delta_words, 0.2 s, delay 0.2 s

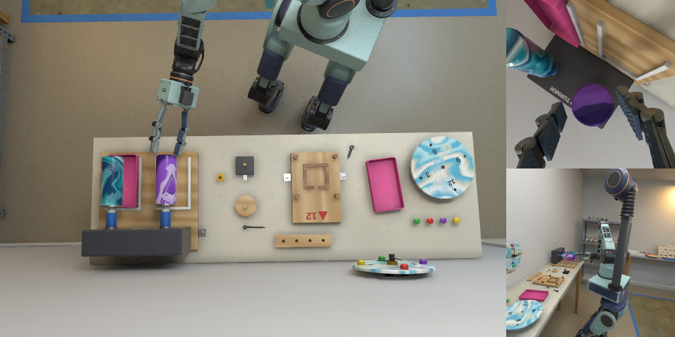R -242 1071 182, -24 24 -94, 67 75 2, 69. Camera 2048, 0 99 11, 100 0 0

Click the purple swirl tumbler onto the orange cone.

R left 5 down 1 near 2 tipaway 0 close 53
